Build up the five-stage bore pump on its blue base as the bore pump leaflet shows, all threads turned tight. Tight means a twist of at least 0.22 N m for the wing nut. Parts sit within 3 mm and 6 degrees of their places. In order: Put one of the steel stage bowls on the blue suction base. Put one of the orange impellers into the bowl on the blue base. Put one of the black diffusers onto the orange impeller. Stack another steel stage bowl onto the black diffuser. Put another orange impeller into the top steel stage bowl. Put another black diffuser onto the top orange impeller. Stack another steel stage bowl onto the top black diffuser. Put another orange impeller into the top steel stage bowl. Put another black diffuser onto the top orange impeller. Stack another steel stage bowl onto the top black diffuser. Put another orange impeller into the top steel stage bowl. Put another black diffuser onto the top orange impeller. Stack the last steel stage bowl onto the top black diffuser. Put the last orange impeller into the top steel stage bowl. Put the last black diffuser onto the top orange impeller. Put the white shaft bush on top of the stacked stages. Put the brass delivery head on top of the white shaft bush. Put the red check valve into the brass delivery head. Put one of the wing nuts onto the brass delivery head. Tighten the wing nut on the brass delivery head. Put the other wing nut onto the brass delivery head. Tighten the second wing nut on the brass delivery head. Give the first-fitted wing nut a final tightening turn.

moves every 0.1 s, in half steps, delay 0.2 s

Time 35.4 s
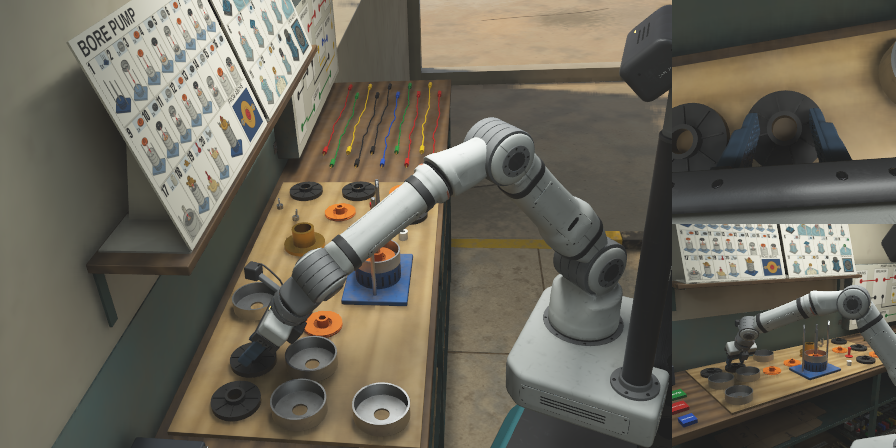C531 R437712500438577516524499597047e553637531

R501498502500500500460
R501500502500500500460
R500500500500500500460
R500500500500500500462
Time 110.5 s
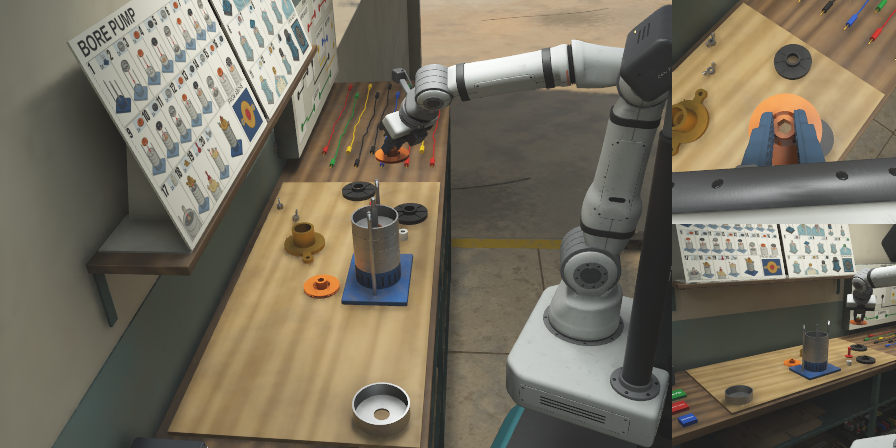C531 R510668610463576552580499559018e622617555

R473468398497450500500
R472480394499452498500
R472492391500456500500
R474502389498458501500
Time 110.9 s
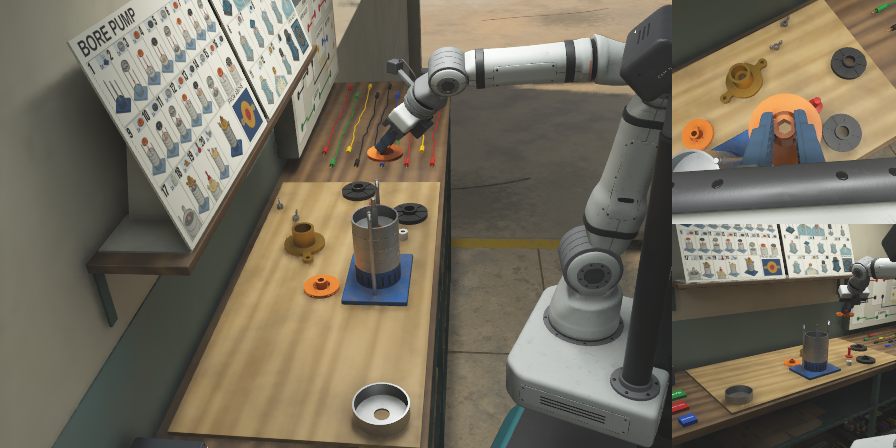C531 R505659589446577535553499585018e629619556

R476508395497464500500
R476512405499472498500
R481516427499480498500
R487522453
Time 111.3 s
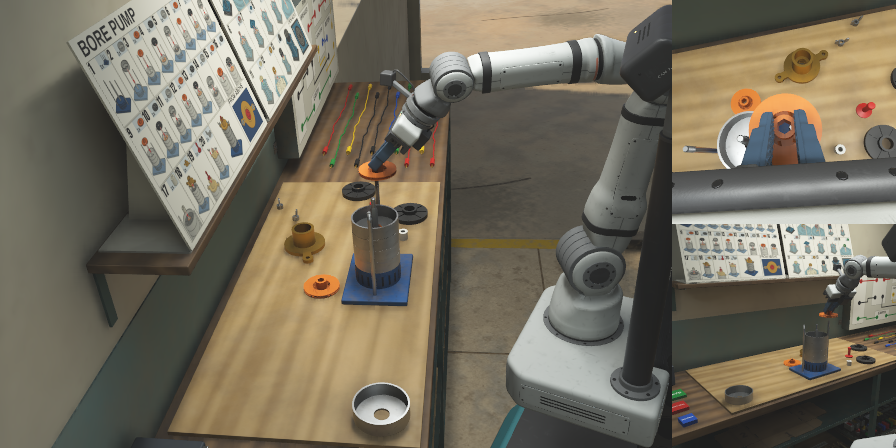C531 R500658567438577518526499597018e629619560

R492520475498496501500
R497512490
hold
hold
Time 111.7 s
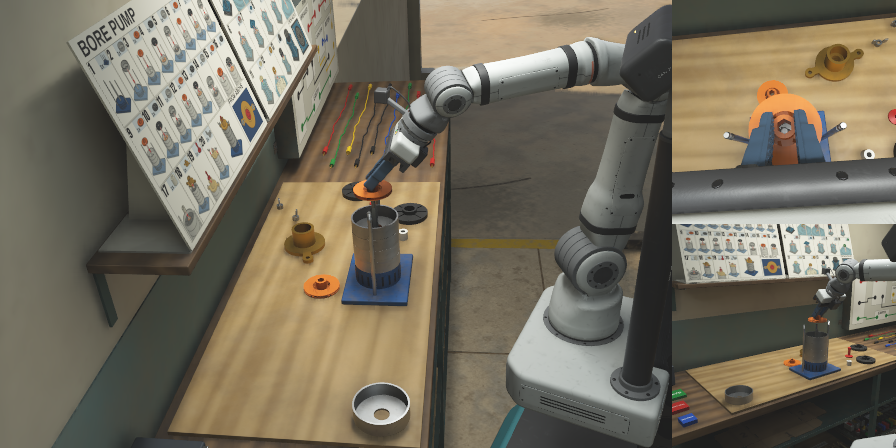C531 R497662555437577511517499599018e626618562

hold
R501512502
R501524502
R500532500
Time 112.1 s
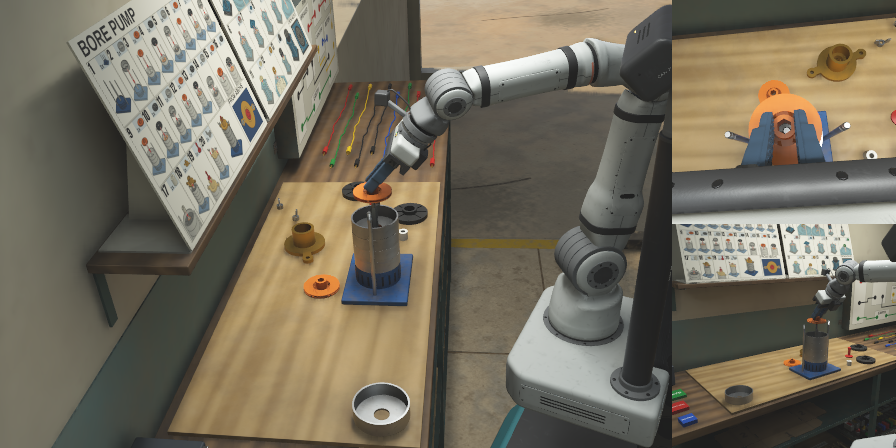C531 R497662555437577511516499599018e626618562

R500534500
R502538499
R500538500500500497500
R500538500
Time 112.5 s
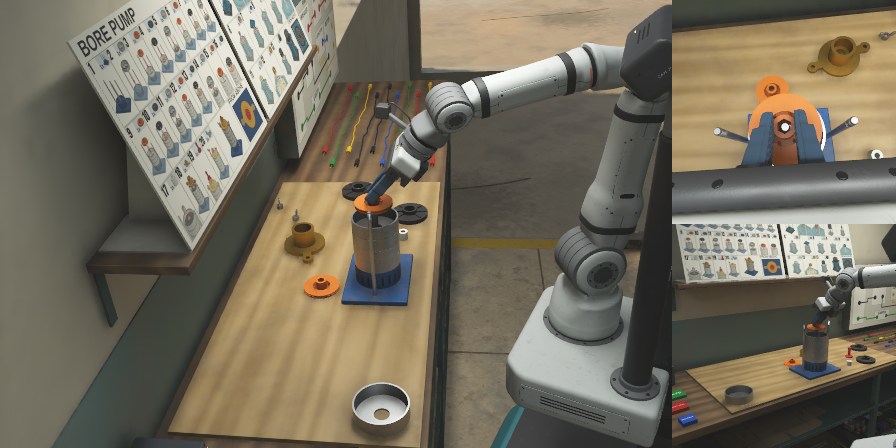C531 R497669555437577511516499599018e626618562

R499544498499500496500
R499548498
R499548498
R499544498499500496500
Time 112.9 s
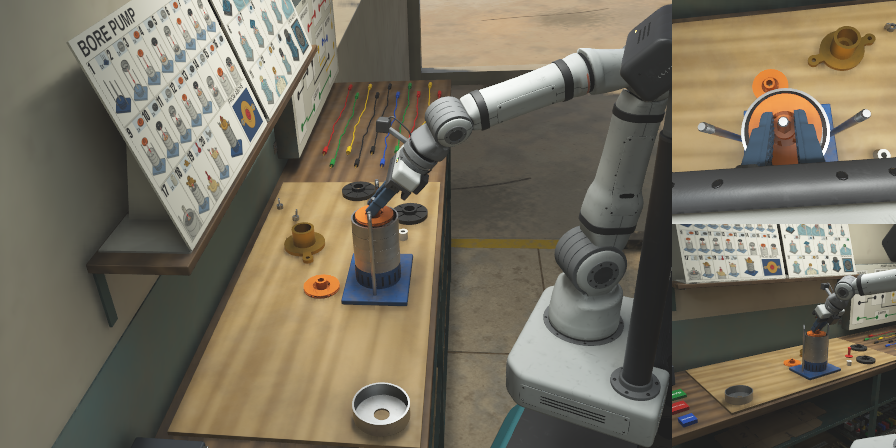C531 R497676555437577511516499599018e625618562

R499538498
R499528498499500496500
hold
hold
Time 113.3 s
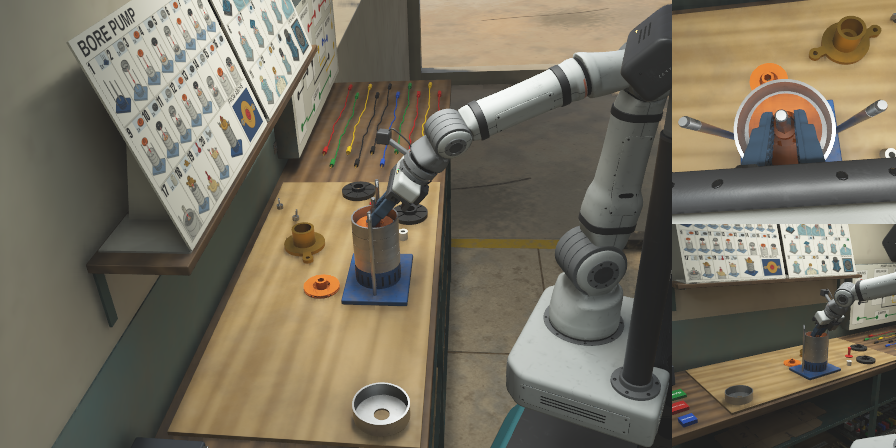C531 R497681555437577511516499599018e624617562

R500514500500500497500
R502502499500500500512
R502500499
hold
hold
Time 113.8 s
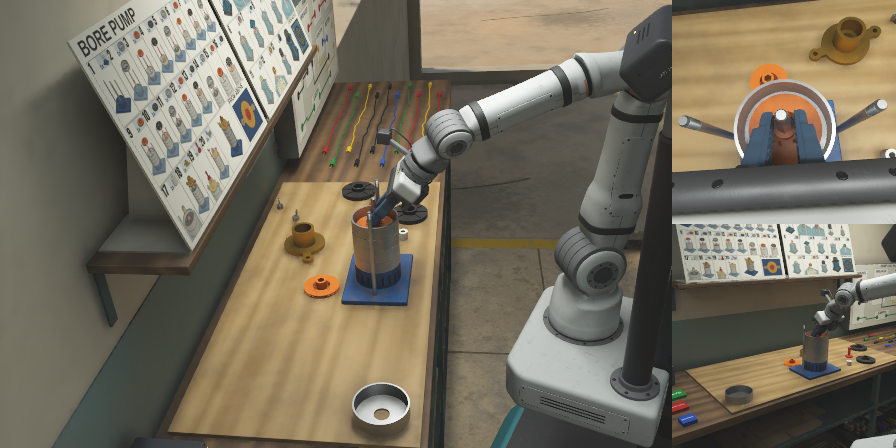C531 R497681555437577511516499599018e625618562

R503496500
R512484498
R526468497
R543454501499502496500
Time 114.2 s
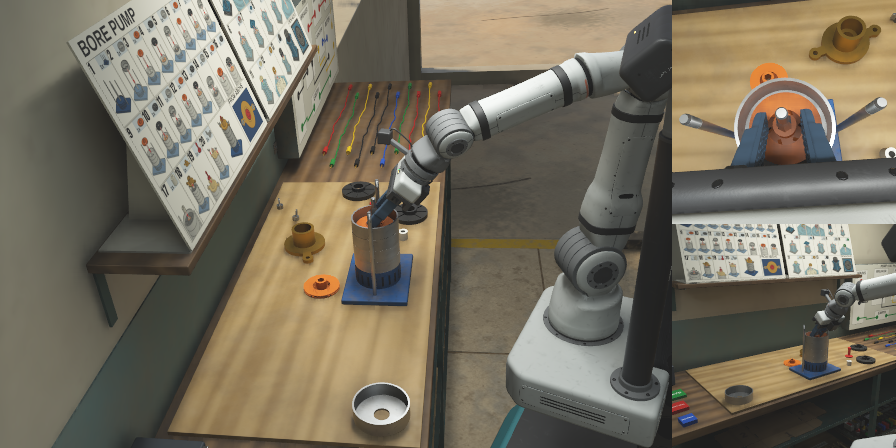C531 R497680555437577511516499599030e625618562

R551450512498504491500
R550468536497510487500
R544492557497516484517
R533516574496522483500
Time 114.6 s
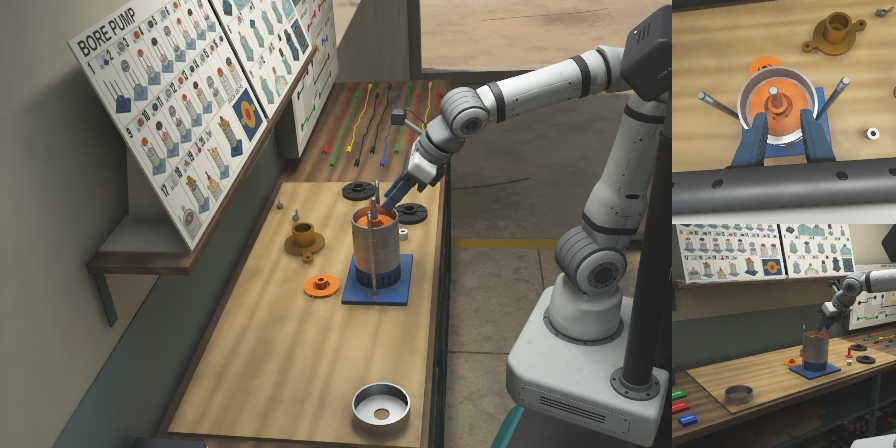C531 R506671557440579512518499598030e633619563

R523532582496526483500
R518542588496530485500
R517548593497534490500
R515550594498536494500
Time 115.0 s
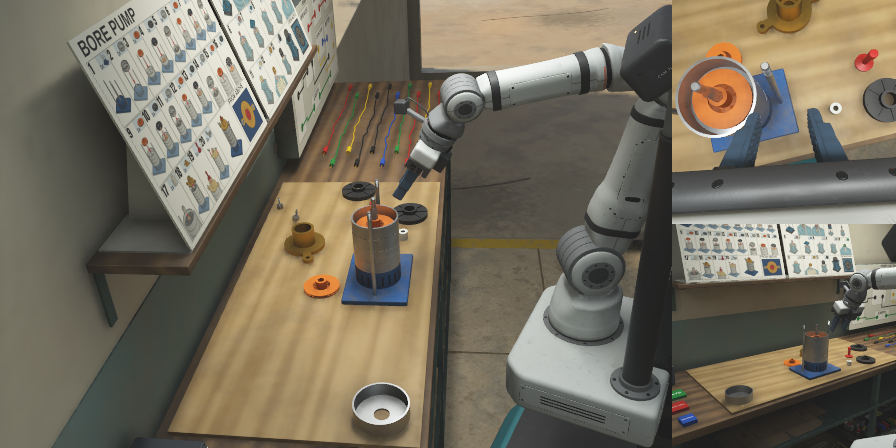C531 R513675572453586518534499594047e635620559

R515552594500538497500
R515552594505538503500
R515554591508536509500
R515556591512532511500
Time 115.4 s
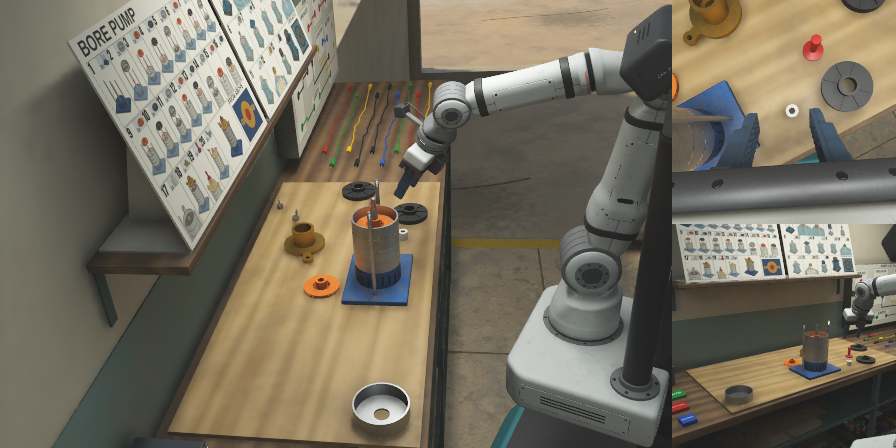C531 R517686592462588527557499582047e629619554

R514558589516530513500
R508560579517526514500
R504558564517520514500
R497552541510510510500
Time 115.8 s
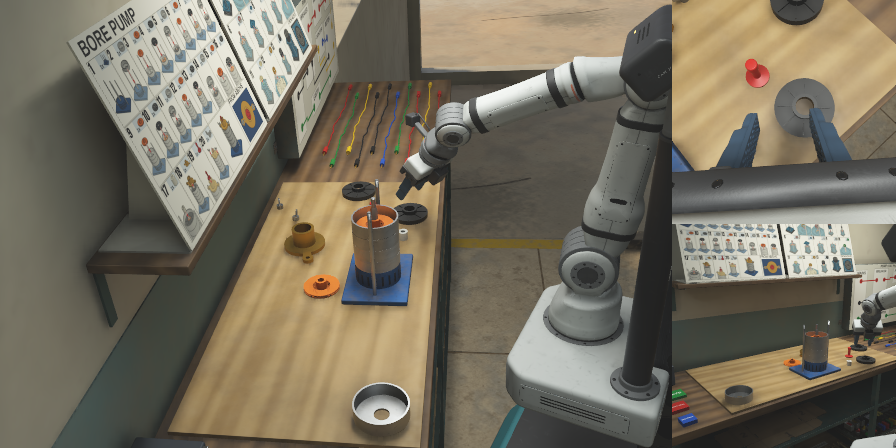C531 R520697611463582543575499567047e624618553

R495542522
R496522508
R498508501503500500500
hold
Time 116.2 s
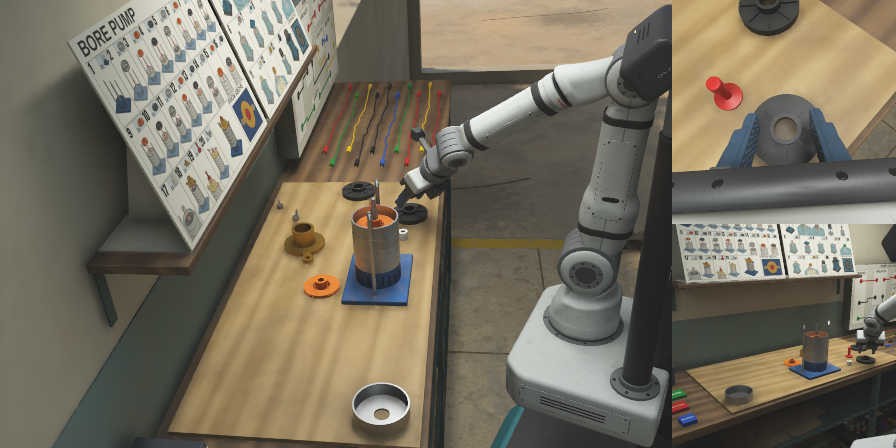C531 R520708619462577550579499561047e617617555

hold
R500508500
R500516500
R500520500
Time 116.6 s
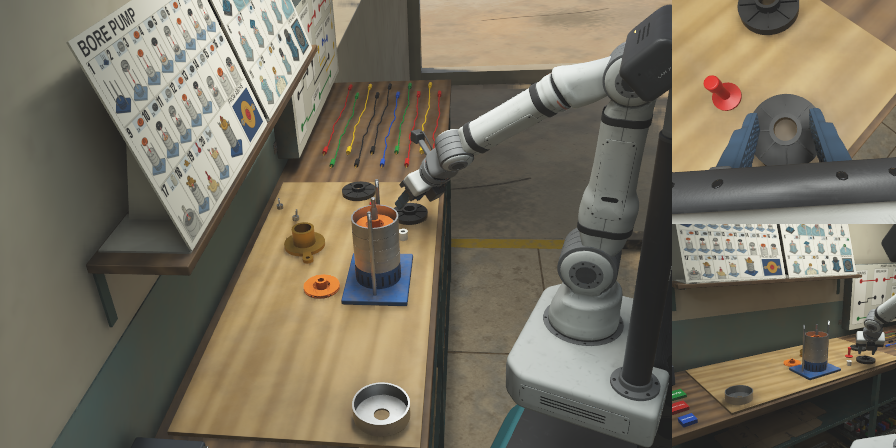C531 R520708619461577551579499561047e616617555

R500518500
hold
R499504498
hold
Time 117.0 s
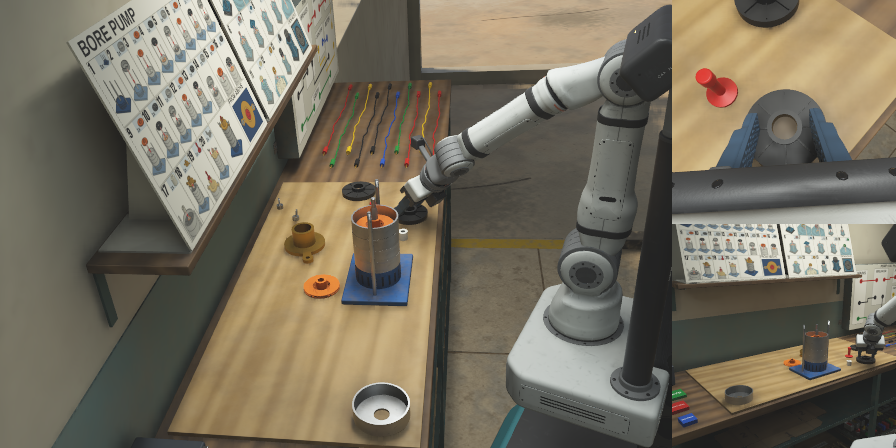C531 R520712619461577551579499561047e614616556

R500500500500500500460
R501500502500500500460
R500500500500500500460
R500500500500500500460
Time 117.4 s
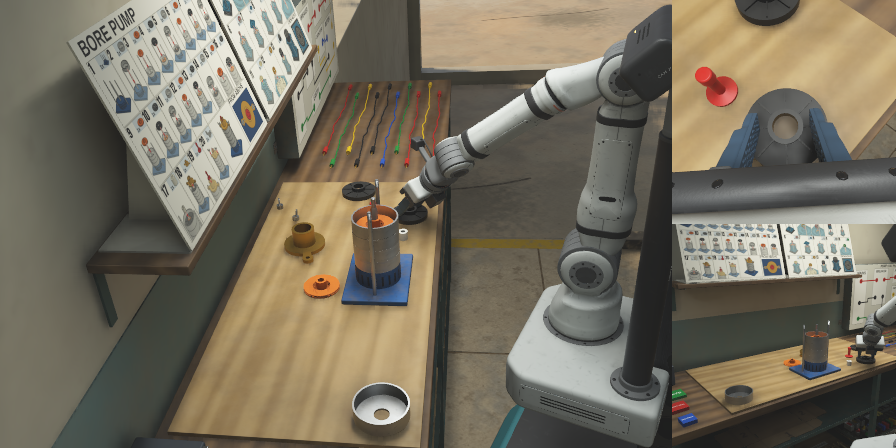C531 R519712619461577551579499561047e614616556

R500498500500500500465
hold
R500488500
R499470498
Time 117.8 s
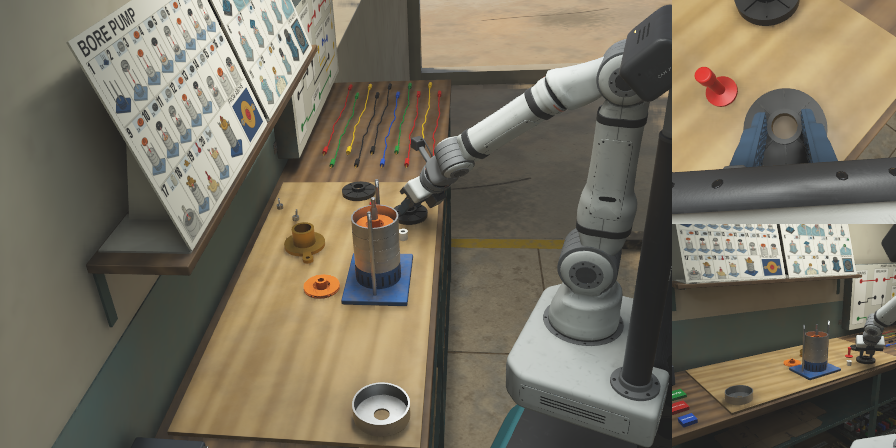C531 R520712619461577551579499561032e614616556

R495448488
R490428472500498500500
R484414459500496500500
R482406450500494500500
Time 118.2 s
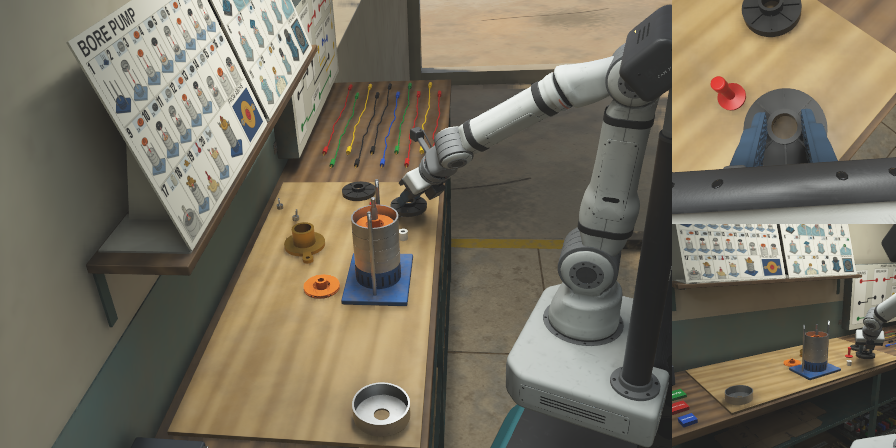C531 R519704617461577551579499561032e617617555

R480406444500492500500
R480406441498490501500
R477408441498490501500
R478410438500490500500
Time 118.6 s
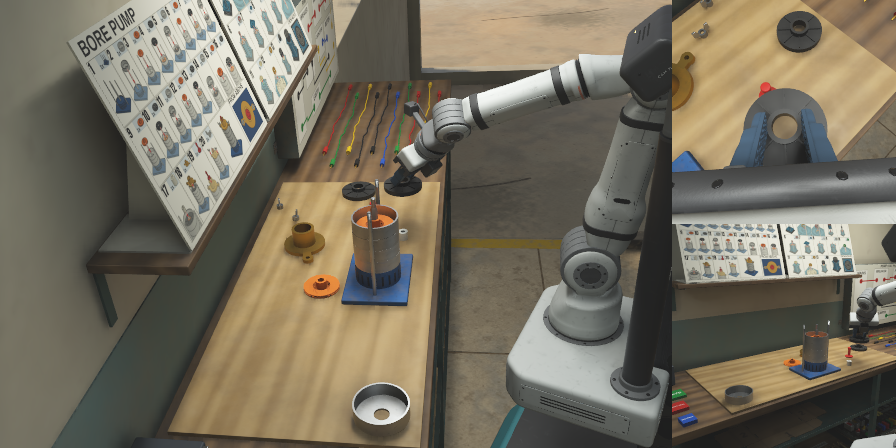C531 R515685606459576550576498565032e626618554

R475414432500490500500
R473418426500490500500
R469430419500490500500
R466444411500490500500
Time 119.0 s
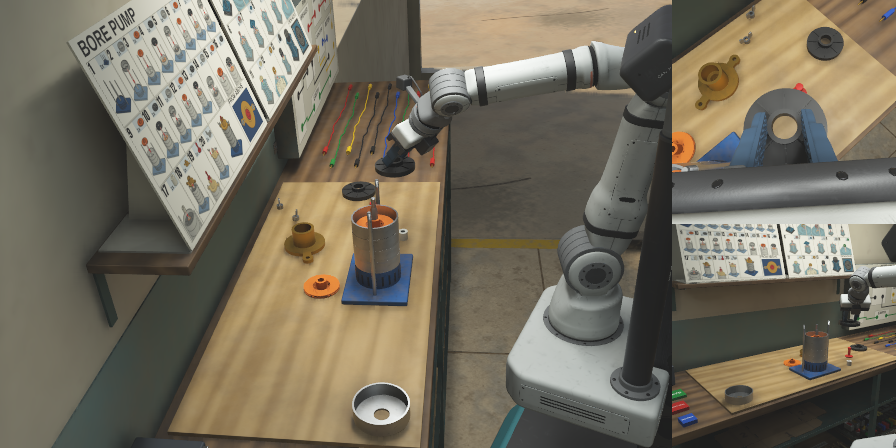C531 R510666592455576547571499570032e630619557

R465460404500492500500
R463480398498492501500
R464498400498492501500
R466508409499494498500
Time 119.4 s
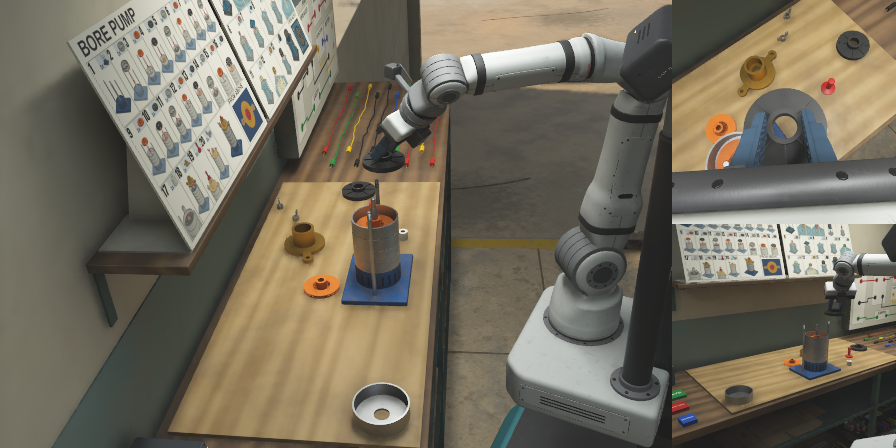C531 R503655573453576544567498574032e624618561

R475520432499496498500
R486534467
R498532494498498501500
R501518502
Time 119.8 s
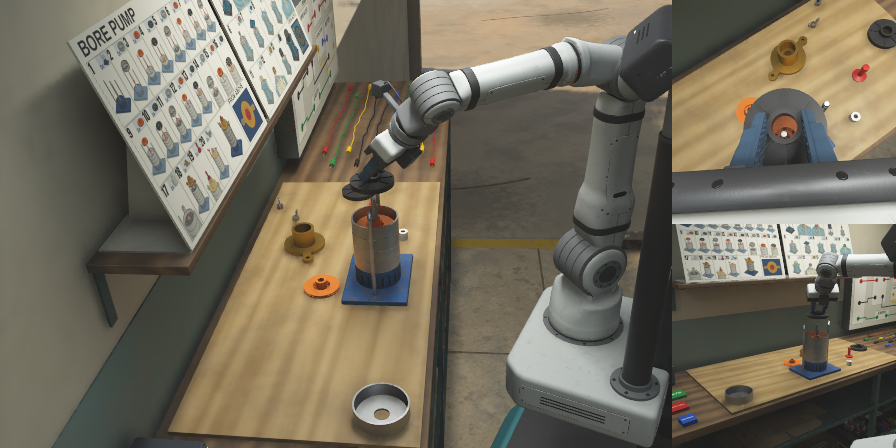C531 R497657556451577542564498577032e615616562

hold
hold
hold
R500512500
R502528499
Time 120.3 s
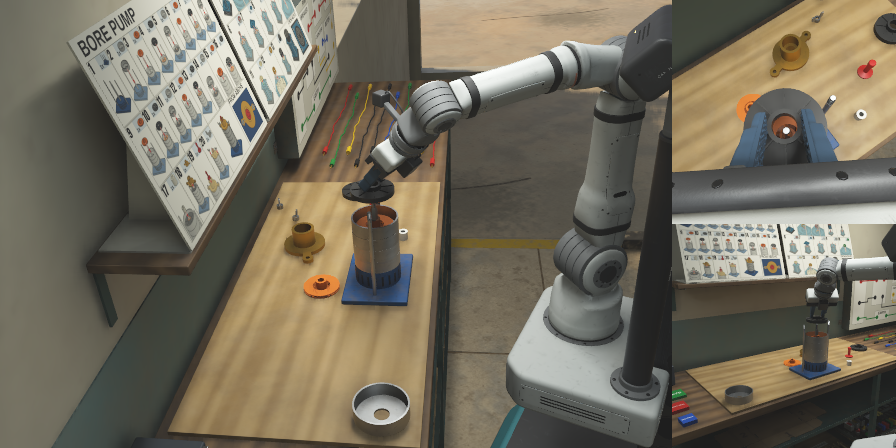C531 R497661556451577541563499577032e615616562

R502546499
R502554499
R500552500
R500544500
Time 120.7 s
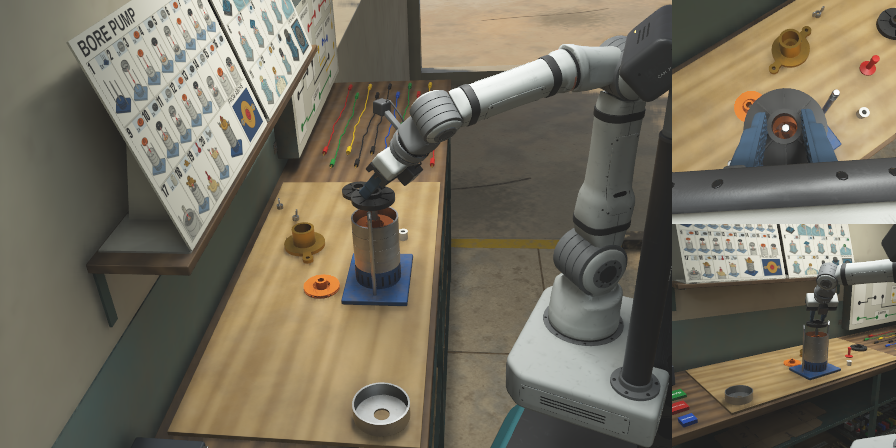C531 R497666556451577541563499577032e615616562

R500534500
R500526500
R500522500
R500518500
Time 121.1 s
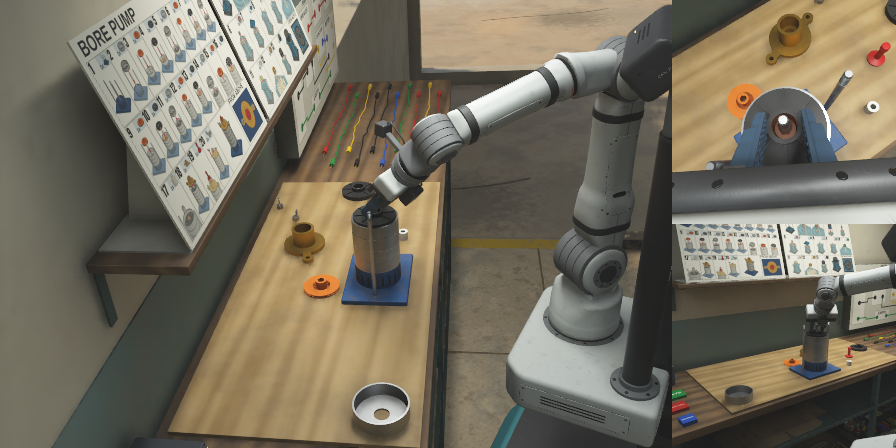C531 R497676556451577541563499577032e614616561

R500512500
hold
hold
R500500500500500500510
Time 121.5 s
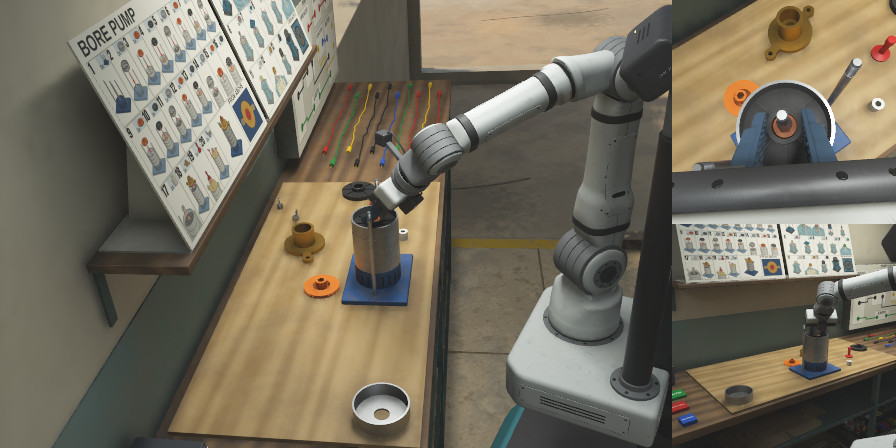C531 R497680556451577541563499577032e613616561

hold
hold
hold
R506492495
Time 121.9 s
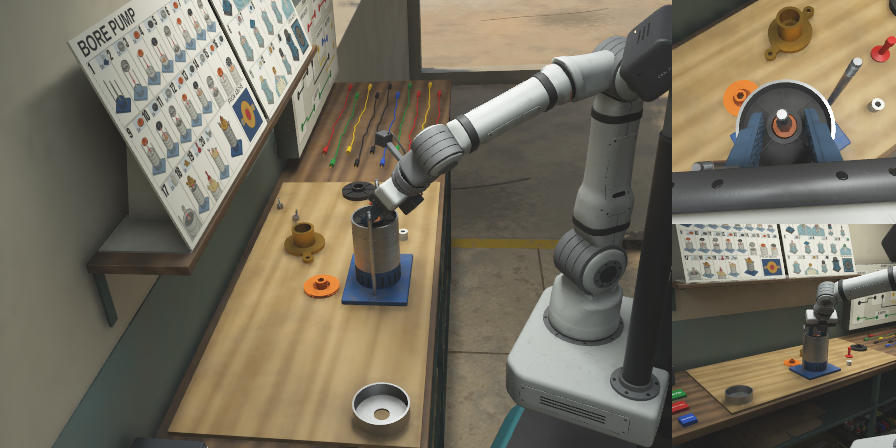C531 R497680556451576541563499578041e613616561

R515478487
R528468477
R539470465
R549484449
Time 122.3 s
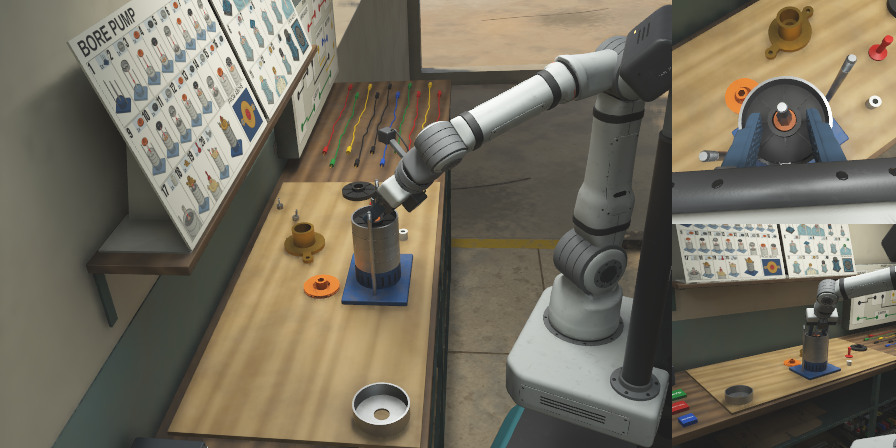C531 R499677554450576541563499578042e614616562

R557500435
R552516421500500500480
R534526410
R514532403
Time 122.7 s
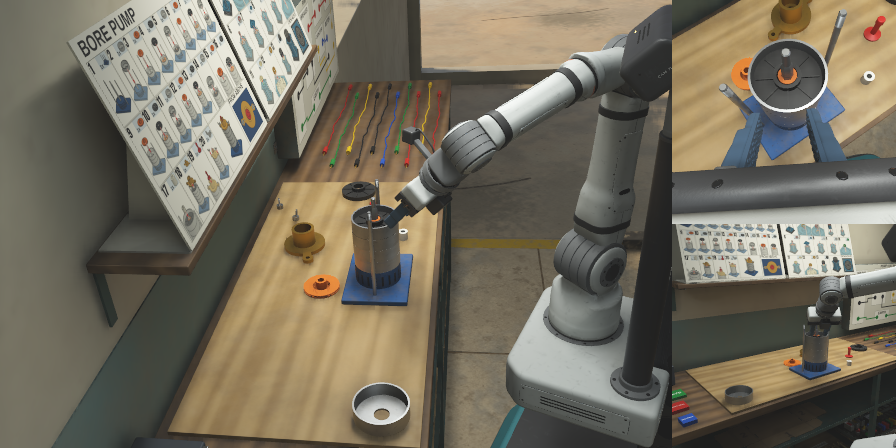C531 R510674543450576541563499578042e618617565

R497534402
R488534401
R481536402
R478534404
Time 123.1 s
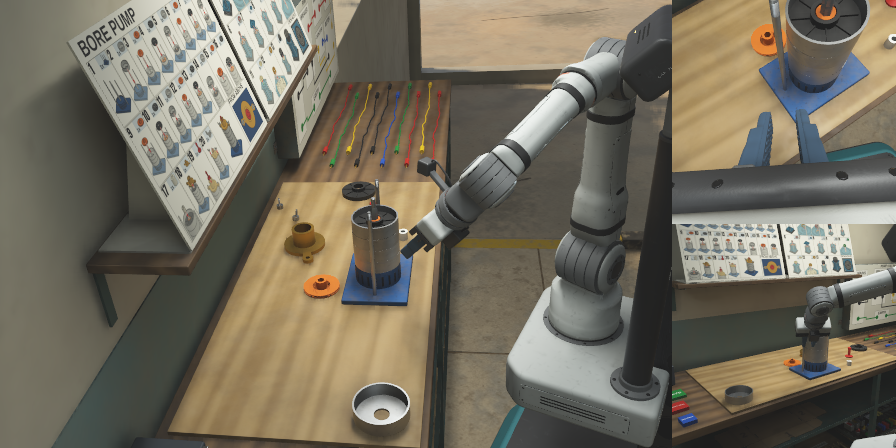C531 R512681522450576542563499577022e610616562

R475534404
R475534404
R474534405
R473536408
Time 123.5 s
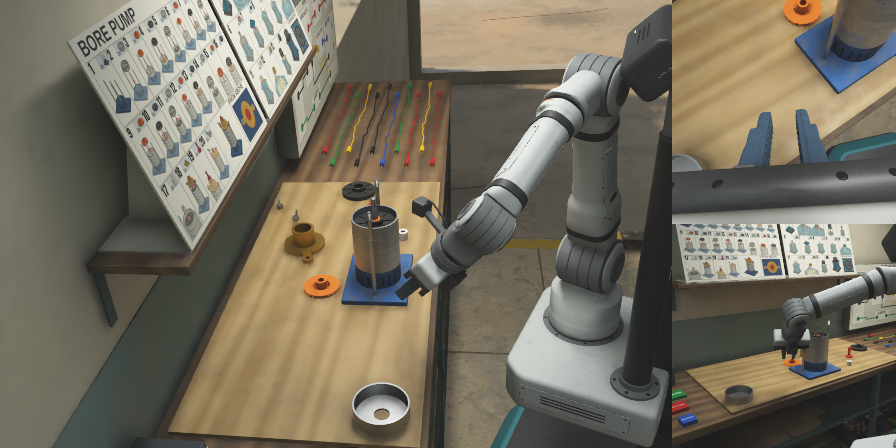C531 R508688502450576542563499577022e597617547

R473538408500498500500
R474542415
R474546428
R478546451
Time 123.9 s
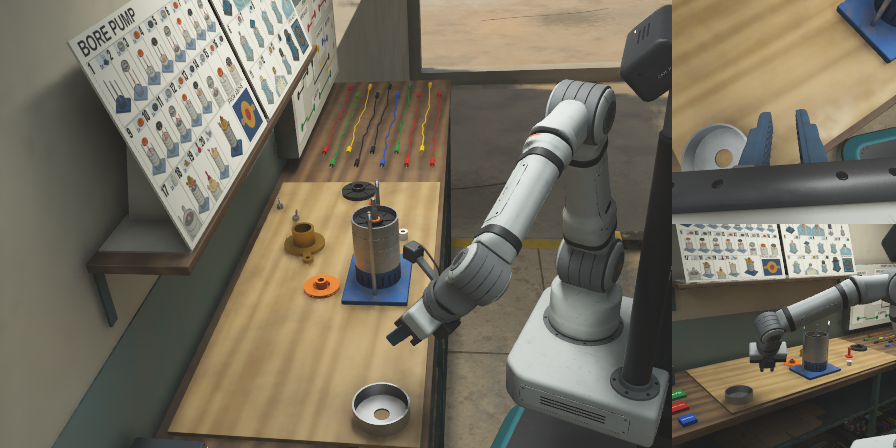C531 R502696482450576542563499578022e586623531

R484542474
R489528493
R496512501
hold
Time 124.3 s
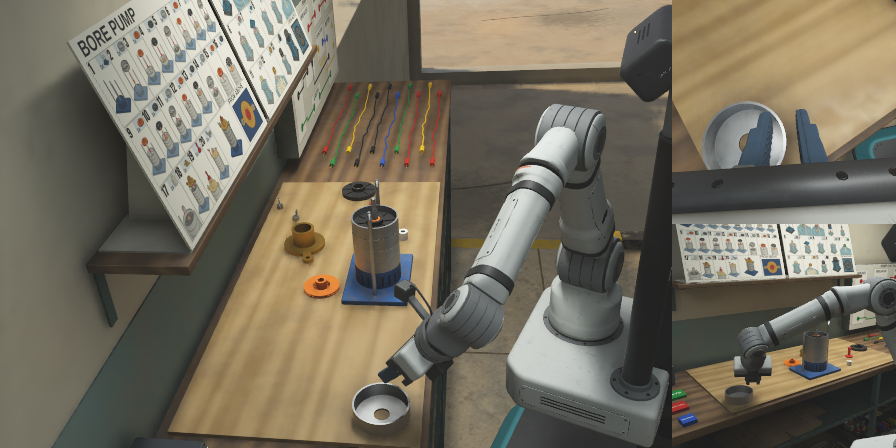C531 R498705473450576542563499578022e580628520

hold
R500500500
R505506496
R511518491
R511530488
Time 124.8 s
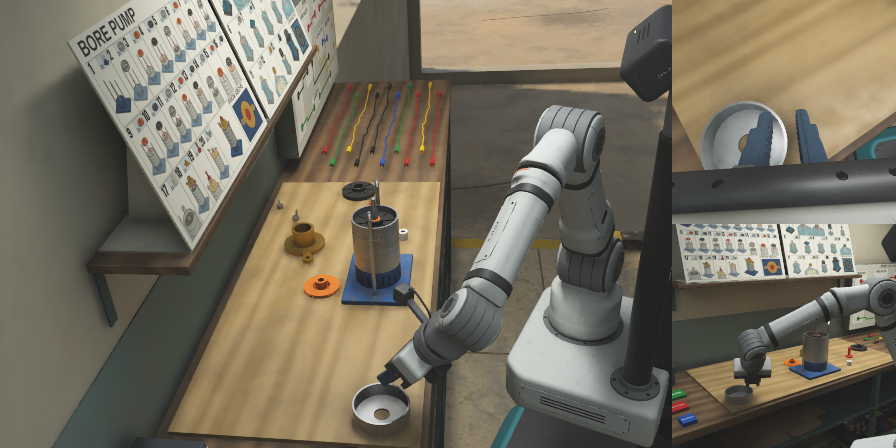C531 R498706473450576541563499578022e579629520

R506536492
R503530497
hold
R500502500
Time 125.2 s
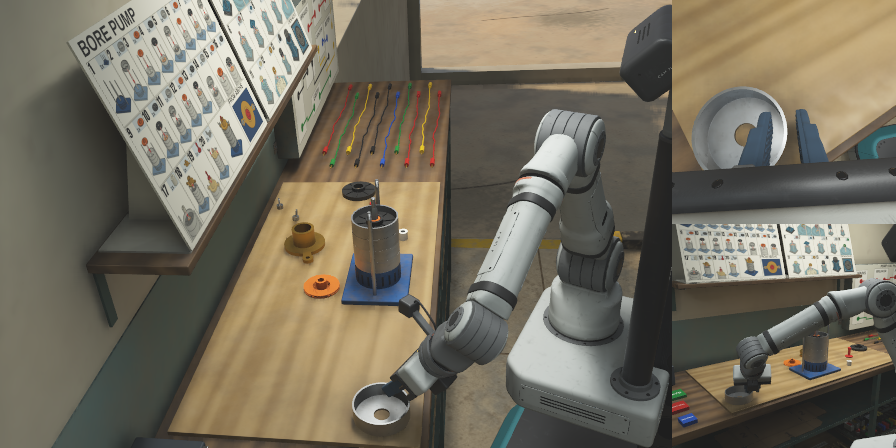C531 R499711472450576541563499578022e578630518

hold
R500500500499500498478
hold
R500498500500500500500
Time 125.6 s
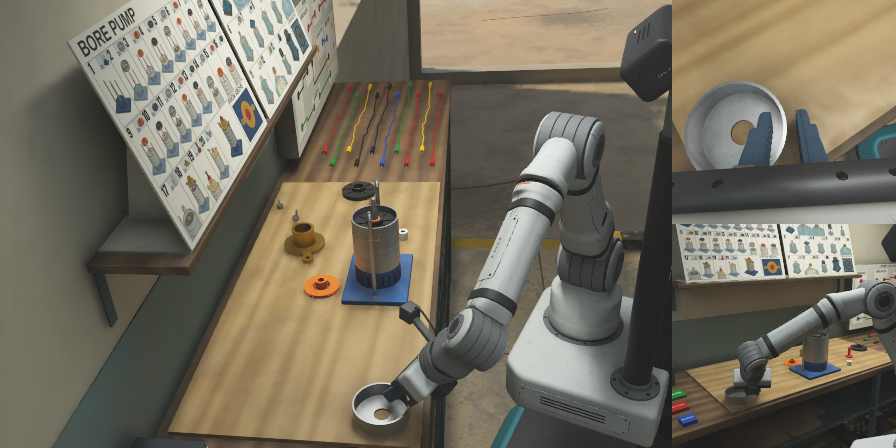C531 R500713472450576541563499578022e578630517

hold
R500500500
hold
R500490503
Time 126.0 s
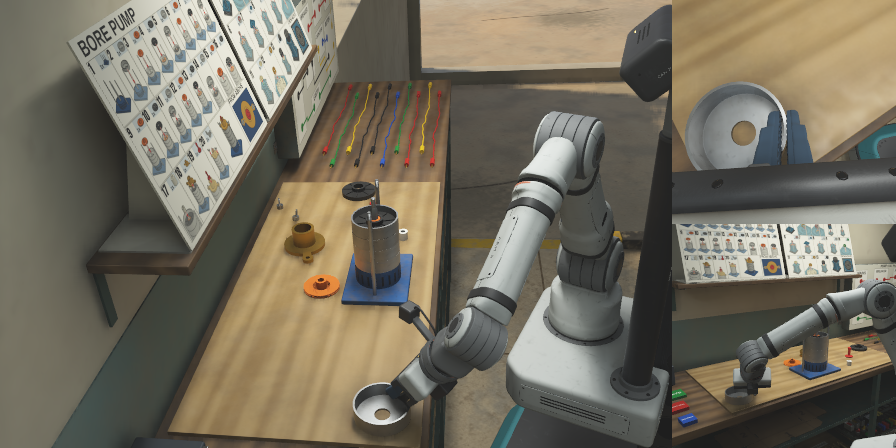C531 R500713471450576541563499578005e578630517

R500472503
R498452517
R499440540
R500432562
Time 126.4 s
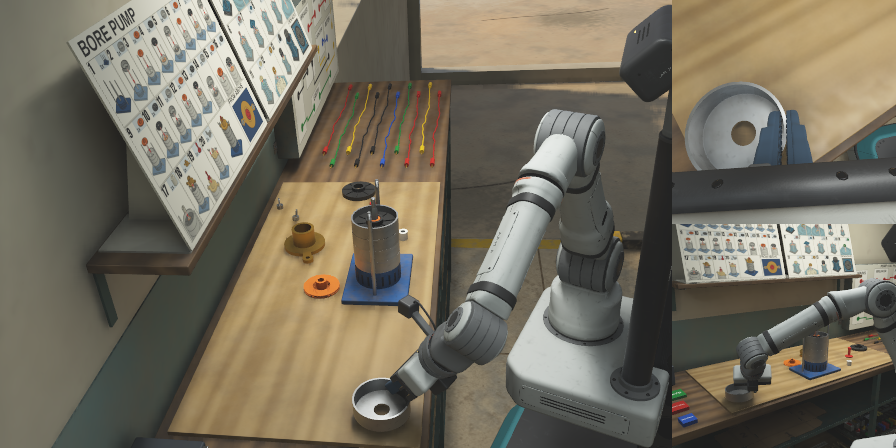C531 R500709472450576541563499578004e579630518

R500430575
R499430581
R497432585
R499432587
